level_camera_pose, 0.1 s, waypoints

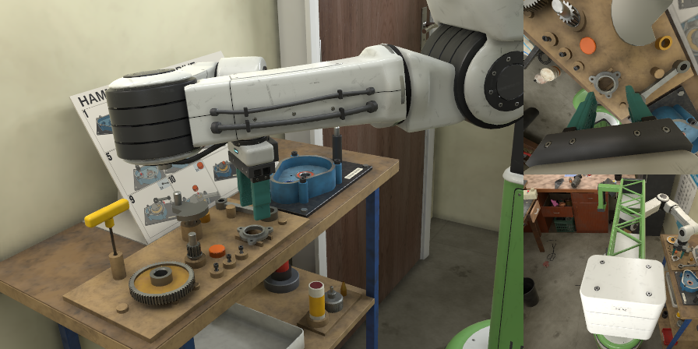R -44 446 931, 0 100 0, -40 0 92, 53. Base. Camera 1376, -3 38 92, 100 7 0
R489611483500600500460500592053 B500500500

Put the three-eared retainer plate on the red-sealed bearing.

R488614480499600500461500592053
